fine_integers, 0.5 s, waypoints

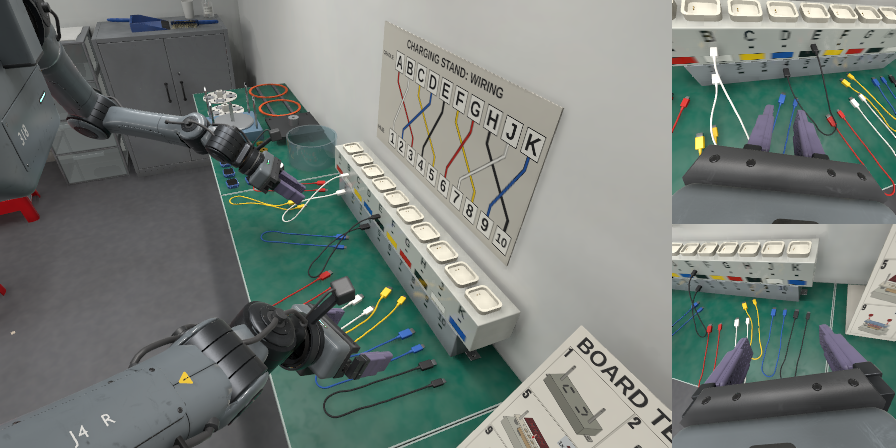R 460 -313 196, 72 27 -64, 35 -94 0, 94. L 504 170 143, 72 -26 -64, -34 -94 1, 30. Base. Camera 294 -663 713, 27 74 -61, 94 -34 1
45974,-31330,19594,-26717,-4823,-12513,9400,50396,16973,14294,26760,-4641,12526,3001,0,0,0

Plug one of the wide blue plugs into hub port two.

46006,-31380,19611,-26718,-4826,-12516,9400,56999,14002,12017,26370,-5702,12318,2502,-4,1,2
